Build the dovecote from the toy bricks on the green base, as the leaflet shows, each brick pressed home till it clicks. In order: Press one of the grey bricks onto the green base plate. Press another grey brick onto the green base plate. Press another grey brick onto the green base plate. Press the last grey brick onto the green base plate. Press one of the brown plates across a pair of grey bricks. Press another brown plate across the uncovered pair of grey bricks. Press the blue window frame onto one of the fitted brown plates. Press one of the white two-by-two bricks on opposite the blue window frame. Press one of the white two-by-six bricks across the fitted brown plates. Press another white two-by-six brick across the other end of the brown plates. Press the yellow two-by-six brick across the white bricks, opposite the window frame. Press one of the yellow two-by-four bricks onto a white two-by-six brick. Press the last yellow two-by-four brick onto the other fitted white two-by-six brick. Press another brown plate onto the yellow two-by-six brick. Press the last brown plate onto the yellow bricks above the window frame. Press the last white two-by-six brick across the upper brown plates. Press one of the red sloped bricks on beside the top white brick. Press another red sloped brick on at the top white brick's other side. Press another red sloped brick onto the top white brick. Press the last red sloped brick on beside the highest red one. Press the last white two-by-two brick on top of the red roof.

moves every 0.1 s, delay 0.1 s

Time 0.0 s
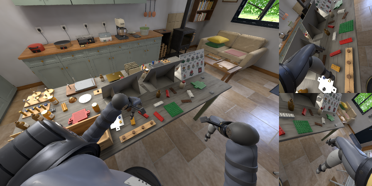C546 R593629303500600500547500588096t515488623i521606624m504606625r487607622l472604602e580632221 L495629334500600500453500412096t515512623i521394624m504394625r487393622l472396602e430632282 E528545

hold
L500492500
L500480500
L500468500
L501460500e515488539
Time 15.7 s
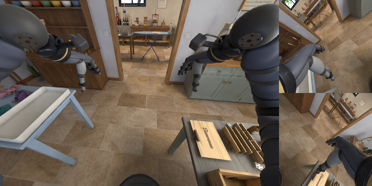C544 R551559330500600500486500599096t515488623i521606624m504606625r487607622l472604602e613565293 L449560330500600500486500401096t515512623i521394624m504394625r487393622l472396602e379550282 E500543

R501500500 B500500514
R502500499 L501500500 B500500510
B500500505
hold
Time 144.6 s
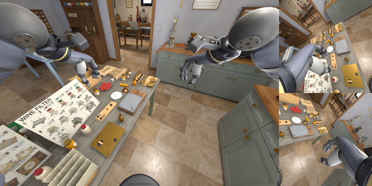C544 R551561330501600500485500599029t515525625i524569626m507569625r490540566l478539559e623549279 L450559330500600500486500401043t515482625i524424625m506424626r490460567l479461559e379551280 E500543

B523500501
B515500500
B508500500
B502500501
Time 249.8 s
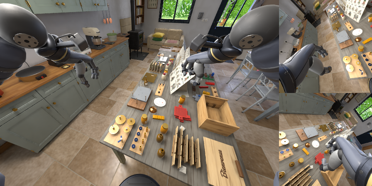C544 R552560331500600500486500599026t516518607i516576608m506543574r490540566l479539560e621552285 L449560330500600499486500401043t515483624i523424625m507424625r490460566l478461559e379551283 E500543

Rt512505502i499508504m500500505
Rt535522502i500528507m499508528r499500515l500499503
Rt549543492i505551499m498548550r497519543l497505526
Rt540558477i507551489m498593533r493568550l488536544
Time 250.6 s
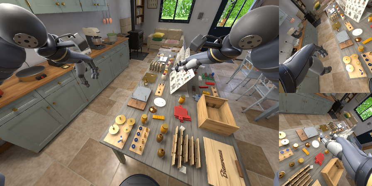C544 R552560331500600500486500599030t565599575i525642599m504646609r483634607l459613594e621552284 L449560330500600499486499401043t515483624i523424625m507424625r490460566l478461559e379551283 E500543

Rt496488510i492465525m499465516r501482511l501497502
Rt489473515i491432529m500415505r503435514l506466515
Rt478460510i495419516m502408469r506408481l515429501
Rt467456497i499445503m503438451r506429454l517430471
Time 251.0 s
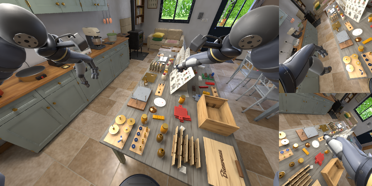C544 R552560331500600500486500599001t556590585i518608623m503605625r484612618l460609597e621552284 L449560330500600499486499401043t515483624i523424625m507424625r490460566l478461559e379551283 E500543

Rt475468495i500475497r504468451l508457458
Rt486482495i500490497l504489471
Rt493494496m500499495l503499492
R502500501t496498497l501500496
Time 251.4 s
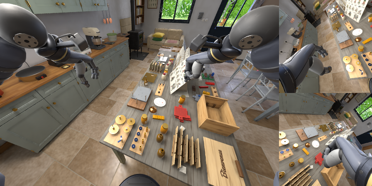C544 R552560330500600500486500599000t525546584i517551626m506544577r490540568l476539564e621552284 L449560330500600499486499401043t515483624i523424625m507424625r490460566l478461559e379551283 E500543

R511506508502496500500i500501500r500500499
R521515516504491501500t499500499i500502501
R527530509505487501500t499501499i500502501
R528544495507484500500
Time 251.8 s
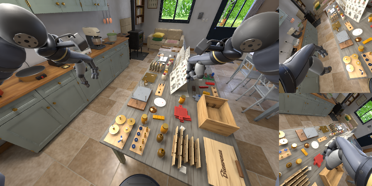C544 R556563334500600503479497598000t522543581i518546624m506543574r490540566l477539560e625556280 L449560330500600499486499401043t515483624i523424625m507424625r490460566l478461559e380551283 E500543

R524552481508483500500
R518553473508483500500
R513552468508483499500
R510551467507483499500
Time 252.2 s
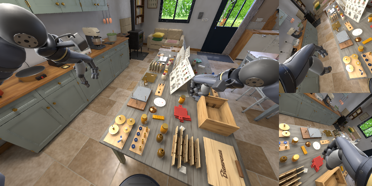C544 R566586327499599514454487588000t521544580i518548625m506543574r490540566l477539560e638559244 L449559330500600499486499401043t515483624i523424625m507424625r490460566l478461559e379551283 E500543

R508551466507484499500
R507552465507484498500e499473453
R505551463508483498500
R504550463508483497500
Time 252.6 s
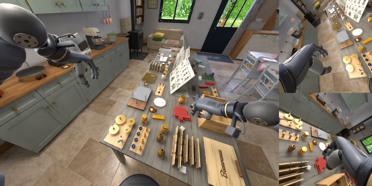C544 R570608313497597524433480572000t521544580i518548625m506543574r490540566l477539560e639548224 L449560330500600499486499401043t515483624i523424625m507424625r490460566l478461559e379551283 E500543

R502550462507484496500
R500549463507485496500
R498545466507485497500
R497542468507486497500
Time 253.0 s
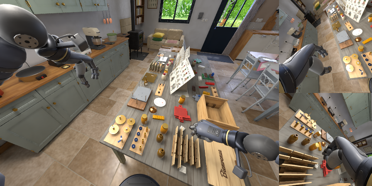C544 R571629297496594535418477552000t521544580i518548625m506543574r490540566l477539560e638546220 L449560330500600499486499401043t515483624i523424625m507424625r490460566l478461559e379551283 E500543

R496539469506488496500
R494536470505489496500
R493535470504489496500
R493531474504490496500e501517500
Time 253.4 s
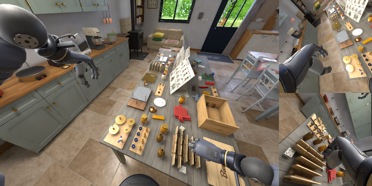C544 R569645285494590543409478534000t521544580i518548625m506543574r490540566l477539560e638555217 L449560330500600499486499401043t515483624i523424625m507424625r490460566l478461559e379551283 E500543

R493525480503492497500e501513506 Le501502502
R493520483502494498500e503507516
R494518485503494497500e505502527
R494520485503494497500e504504532
